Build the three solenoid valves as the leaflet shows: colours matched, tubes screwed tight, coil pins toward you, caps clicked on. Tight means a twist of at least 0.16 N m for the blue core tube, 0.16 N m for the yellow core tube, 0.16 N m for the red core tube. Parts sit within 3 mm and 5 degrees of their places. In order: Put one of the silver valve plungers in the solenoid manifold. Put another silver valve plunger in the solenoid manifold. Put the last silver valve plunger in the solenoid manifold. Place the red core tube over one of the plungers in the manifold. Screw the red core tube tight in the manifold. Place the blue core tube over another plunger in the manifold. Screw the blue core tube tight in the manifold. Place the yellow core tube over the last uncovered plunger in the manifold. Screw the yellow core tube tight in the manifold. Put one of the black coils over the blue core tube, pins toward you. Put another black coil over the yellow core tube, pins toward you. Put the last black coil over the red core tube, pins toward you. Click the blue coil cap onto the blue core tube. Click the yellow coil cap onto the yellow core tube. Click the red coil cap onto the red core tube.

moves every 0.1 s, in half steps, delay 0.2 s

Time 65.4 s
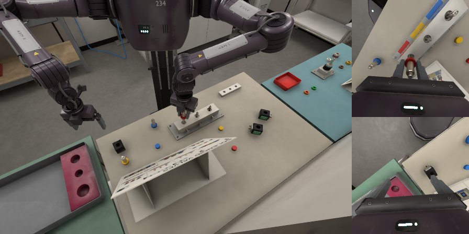C554 R407657348500600500600500500110e362557400 L508668369500600501591500459031e576571378

hold
hold
L502500500
L504500498
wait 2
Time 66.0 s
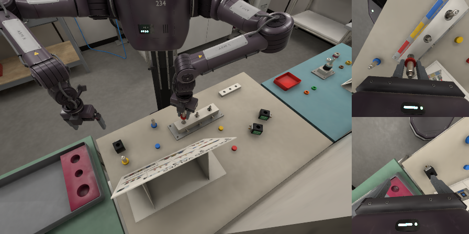C554 R407657348500600500600500500110e362557400 L508668369500600500591500459031e576571378

hold
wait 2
L500506502498500500500
L500516502
L502522504
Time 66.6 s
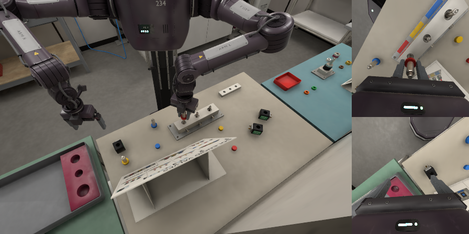C554 R407657348500600500600500500110e362557400 L509668369500600500591500459031e576571378

L502526502
L502528502
L502526502
L502522502
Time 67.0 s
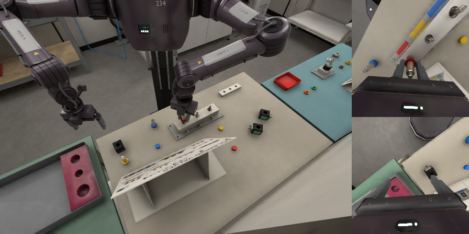C554 R407657348500600500600500500110e362557400 L509675369500600500591500459031e575575378

L500516502
L500508502
hold
hold
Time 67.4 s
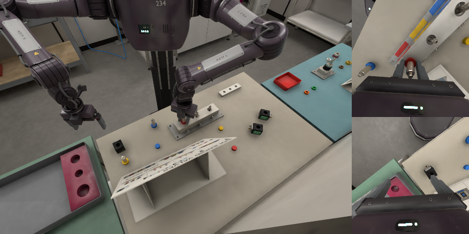C554 R407657348500600500600500500110e362557400 L509678369500600500591500459031e574577378

hold
L500502502500524500500e492492495
L500500502500550500500
L500500502500570500500
L500500502500584500500e493482493
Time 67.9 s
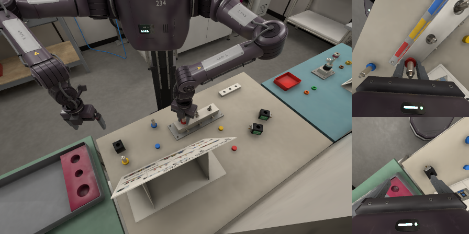C554 R407657348500600500600500500110e363557399 L509678369500600500585500447031e574575377

L500500502500596500500
L500500502500604500500e485476491
L500500502500606500500
L500500502500608500500
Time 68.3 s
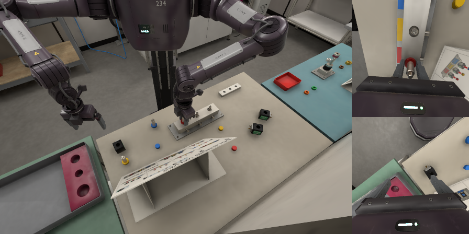C554 R407657348500600500600500500110e362557400 L509678369500600500534500406031e572570376

L500500502500608500500e483474492
L500500504500608500500e488484495
L500500504500608500500e494498497
L500500504500606500500e492502497
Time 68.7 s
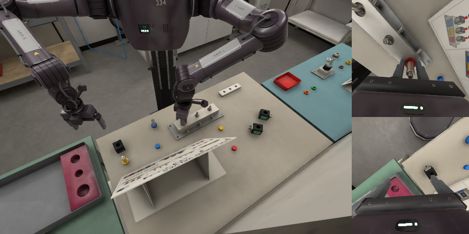C554 R407657348500600500600500500110e363557399 L509678369500600500444500417031e569566375

L500500504500606500500e500508500
L500500504500608500500
L502500504500608498500e496502498
L502500504500608498500
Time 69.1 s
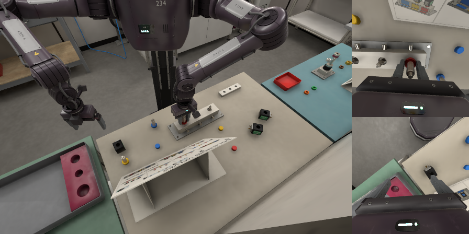C554 R407657348500600500600500500110e362557400 L509678369500600500401500484031e569566375

L502500502500608500500e500506500
L502500502500608498500
L502500502500606498500e496504498
L502500502500606498500e496506498
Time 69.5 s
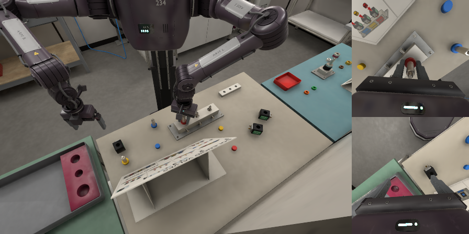C554 R407657348500600500600500500110e362557400 L509678369500600500416500554031e569565375

L502500502500608500500e500506500
L502500502500608500500e500502500
L502500502498608500500e492498497
L502500502500608500500e500502500
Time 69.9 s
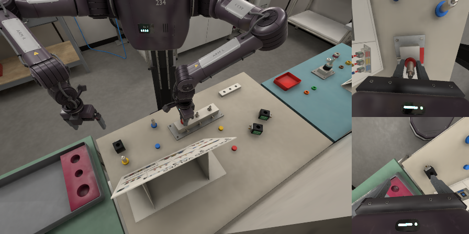C554 R407657348500600500600500500110e362557400 L509678369500600500483500599031e569566375

L500500502500608500500
L500500502498600500500
L500500502500560500500
L502500502500520500500
